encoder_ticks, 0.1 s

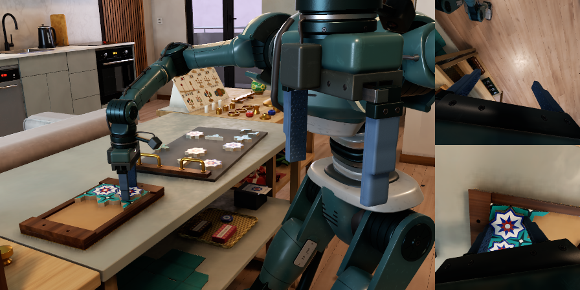R joints 79 59 -102 104 79 -72 72, 430 -289 39, 0 0 -100, 42 91 0, 67. L joints 2 109 12 99 111 -100 13, 358 472 339, 0 0 -100, 0 100 0, 110. Torso joints 387. Base. Camera 589 792 479, -34 -89 -29, -93 36 -3
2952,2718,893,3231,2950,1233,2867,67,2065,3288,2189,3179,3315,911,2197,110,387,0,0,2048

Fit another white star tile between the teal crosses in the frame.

2952,2718,893,3231,2950,1233,2867,61,2065,3288,2189,3180,3315,911,2197,110,387,0,0,2048
